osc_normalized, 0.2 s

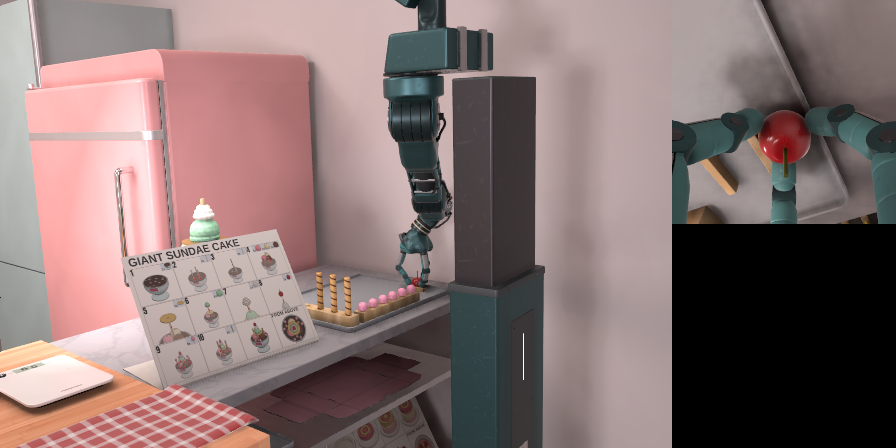R 363 -443 31, 0 -1 -100, -85 -52 0, 34, tips 0 -25 152, 22 13 153, -22 12 152. Base. Camera -756 1314 563, 62 -76 -16, -78 -63 -4

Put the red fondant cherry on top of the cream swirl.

[0.000, 0.000, 0.000, 0.000, 0.000, 0.000, 0.74, 0.000, 0.000, 0.000, 0.000, 0.000, 0.000, 0.000, 0.000, 0.000, 0.000, 0.000, 0.000]
